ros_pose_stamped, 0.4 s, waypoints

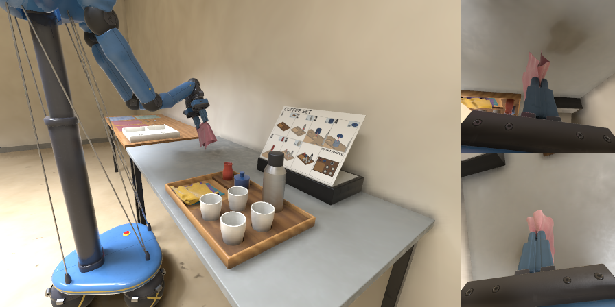R 561 -102 1037, 12 -44 -89, -99 -5 -11, 2. L 558 -14 984, 13 -47 -88, 99 5 12, 2. Base. Camera -15 -1266 1233, 52 80 -30, 84 -54 2
right_pose: {position: {x: 0.5615, y: -0.1018, z: 1.0371}, orientation: {x: 0.696, y: -0.679, z: 0.202, w: 0.119}}
right_gripper: {position: 0.0022}
left_pose: {position: {x: 0.5583, y: -0.0138, z: 0.9840}, orientation: {x: 0.677, y: 0.692, z: -0.127, w: 0.215}}
left_gripper: {position: 0.0019}
base: {forward: 0.0000, left: 0.0000, turn_left: 0.000}

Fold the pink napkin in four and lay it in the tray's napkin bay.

right_pose: {position: {x: 0.5832, y: -0.1196, z: 1.0435}, orientation: {x: 0.682, y: -0.663, z: 0.251, w: 0.180}}
right_gripper: {position: 0.0008}
left_pose: {position: {x: 0.5799, y: -0.0409, z: 0.9778}, orientation: {x: 0.659, y: 0.676, z: -0.193, w: 0.267}}
left_gripper: {position: 0.0000}
base: {forward: 0.0001, left: 0.0002, turn_left: 0.000}
